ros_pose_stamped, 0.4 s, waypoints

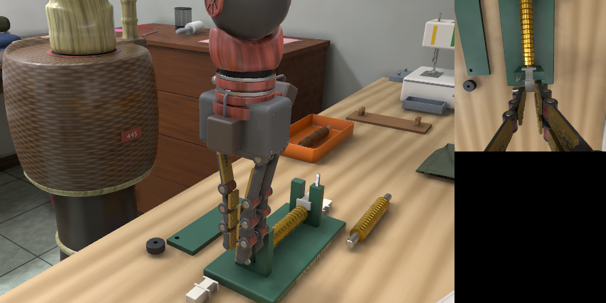R 766 -261 81, -1 0 -100, 100 9 -1, 15. Camera 1055 -620 383, -61 70 -38, 75 66 1
pose: {position: {x: 0.7661, y: -0.2610, z: 0.0812}, orientation: {x: -0.675, y: -0.738, z: 0.004, w: 0.003}}
gripper: {position: 0.0147}

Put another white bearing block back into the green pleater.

pose: {position: {x: 0.7662, y: -0.2605, z: 0.0707}, orientation: {x: -0.677, y: -0.736, z: 0.000, w: 0.004}}
gripper: {position: 0.0087}
